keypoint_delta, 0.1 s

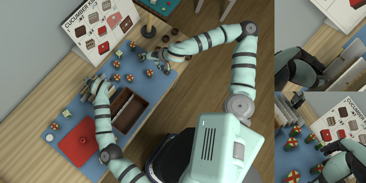R 76 941 454, 0 100 0, -89 0 46, 81, tips 13 -10 103, 18 89 104, 3 90 105. L -222 1051 374, 0 100 0, 80 0 -60, 3, tips 12 -31 105, 18 -47 106, 3 -48 105. Base. Camera 1105, 1 95 31, 100 -1 0

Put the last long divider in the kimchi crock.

R500500500t500500500i500500500 L501503500496501502503501497t500497500i500505500m500504500 B500500500
